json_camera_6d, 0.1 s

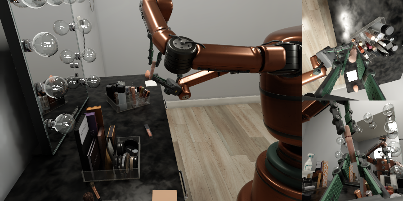R 16 -123 1242, -70 -28 -66, -42 -57 70, 18. L 16 -200 1178, -14 81 57, -93 -30 20, 25. Camera 564, -5 -91 -42
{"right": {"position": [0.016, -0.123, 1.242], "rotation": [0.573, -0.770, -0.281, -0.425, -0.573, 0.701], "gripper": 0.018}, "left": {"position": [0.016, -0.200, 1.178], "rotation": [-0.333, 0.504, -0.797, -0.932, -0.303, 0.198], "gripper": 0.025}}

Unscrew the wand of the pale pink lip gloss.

{"right": {"position": [0.016, -0.123, 1.242], "rotation": [0.573, -0.770, -0.281, -0.425, -0.572, 0.701], "gripper": 0.009}, "left": {"position": [0.016, -0.200, 1.178], "rotation": [-0.337, 0.506, -0.794, -0.931, -0.307, 0.199], "gripper": 0.030}}
